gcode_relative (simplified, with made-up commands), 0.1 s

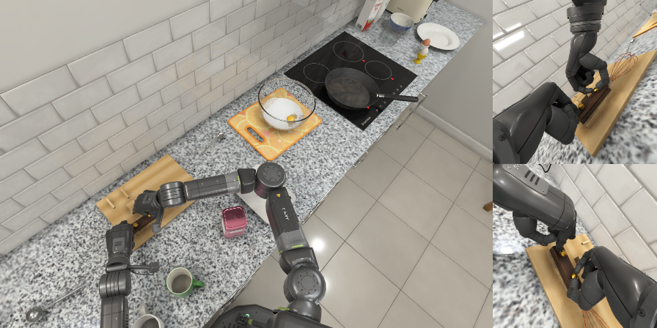R 559 -323 47, 0 0 -100, 100 10 0, 3, tips 18 34 106, 18 60 108, 7 43 70, -10 41 62, -21 40 56. L 591 -251 55, 25 -45 -86, -42 74 -52, 0, tips 21 -44 80, 17 -51 125, 6 -44 75, -10 -40 66, -22 -38 60. Base. Camera 211 -43 1046, 8 -52 -85, -95 -30 10

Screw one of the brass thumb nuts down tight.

T1 G91 G1 X0.0 Y0.0 Z0.0 A0.1 B-0.1 C-10.9 S0.0
T1 M100 (index) 0.4 -1.1 0.0
T1 M100 (middle) 0.0 1.0 -1.0
